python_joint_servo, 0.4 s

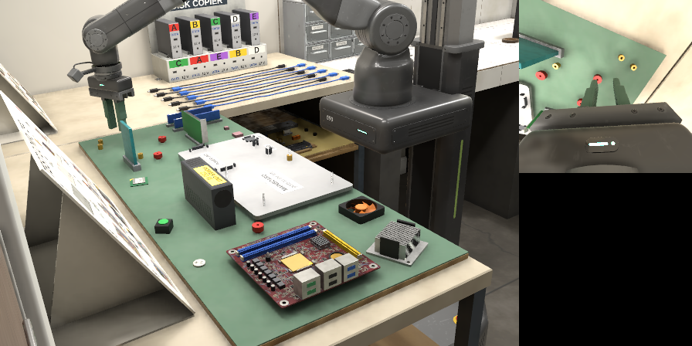R joints 20 64 52 0 64 -45, 664 -287 71, 0 0 -100, 42 -91 -1, 28. Torso joints 483. Base. Camera 966 997 483, -43 -80 -41, -87 50 -6
arm.servo_j([0.348, 1.110, 0.914, 0.003, 1.120, -0.782])
arm.gripper.move(0.028)
torso.move(0.483)
base.move(0.000, 0.000, 0.000)

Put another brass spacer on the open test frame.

arm.servo_j([0.392, 1.256, 0.640, -0.001, 1.250, -0.864])
